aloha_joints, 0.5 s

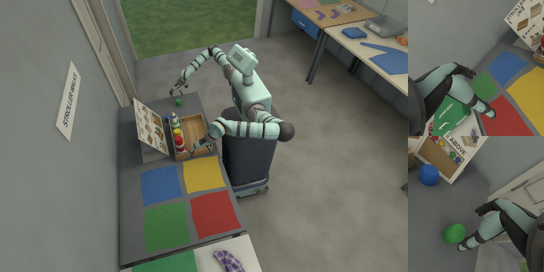R joints 24 94 -40 109 67 -47 66, 452 -457 113, 0 0 -100, 99 -16 0, 77, tips 13 -6 104, 18 84 106, 4 84 106. L joints 30 125 -10 117 127 -66 48, 414 378 397, 0 0 -100, -100 0 0, 81, tips 13 10 103, 18 -89 104, 3 -90 105. Torso joints 274. Base. Camera 499 1064 1356, -10 -63 -77, -97 23 -7
[0.515, 2.174, -0.176, 2.035, 2.216, -1.146, 0.842, 1.00, 0.013, 0.010, 0.103, 0.018, -0.089, 0.104, 0.003, -0.090, 0.105, 0.413, 1.636, -0.696, 1.905, 1.167, -0.812, 1.152, 0.96, 0.013, -0.006, 0.104, 0.018, 0.084, 0.106, 0.004, 0.084, 0.106, 0.274, 0.000, 0.000, 0.000]

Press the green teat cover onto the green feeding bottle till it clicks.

[0.516, 2.174, -0.177, 2.035, 2.216, -1.146, 0.842, 1.00, 0.013, 0.010, 0.103, 0.018, -0.089, 0.104, 0.003, -0.090, 0.105, 0.379, 1.546, -0.714, 1.853, 1.057, -0.788, 1.168, 0.96, 0.013, -0.006, 0.105, 0.018, 0.084, 0.106, 0.004, 0.084, 0.106, 0.274, 0.000, 0.000, 0.000]
